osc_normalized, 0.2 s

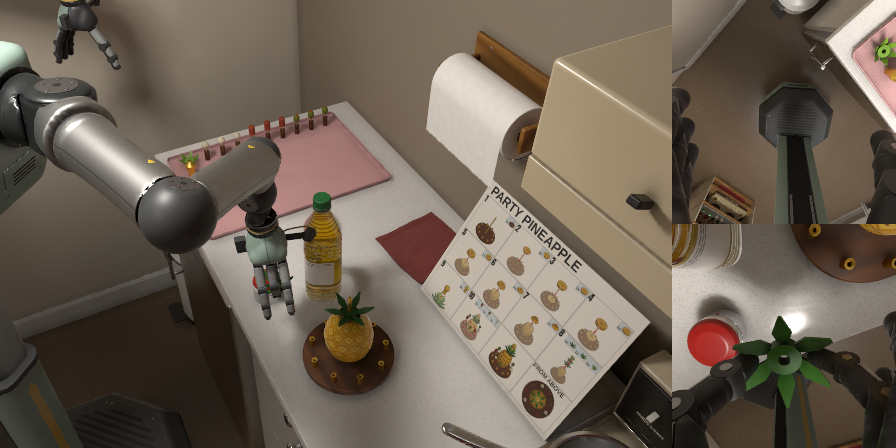R 177 -537 137, 3 -9 -100, -87 -49 2, 35, tips 0 -28 144, 23 78 145, 0 25 146, -23 78 145. L 569 124 309, 0 0 -100, 0 -100 0, 126, tips 0 76 145, 23 -74 147, 0 -74 147, -23 -74 147. Base. Camera -616 -944 1113, 69 24 -68, 33 -94 0

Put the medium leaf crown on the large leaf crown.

[-0.098, -0.238, 0.115, 0.005, -0.012, -0.089, 0.67, 0.000, 0.000, 0.000, 0.000, 0.000, 0.000, 0.000, 0.000, 0.000, 0.000, 0.000, 0.000, 0.000, 0.000, 0.000, 0.000, 0.000, 0.000, -1.00, 0.000, 0.000, 0.000, 0.000, 0.000, 0.000, 0.000, 0.000, 0.000, 0.000, 0.000, 0.000, 0.000, 0.000, 0.000]
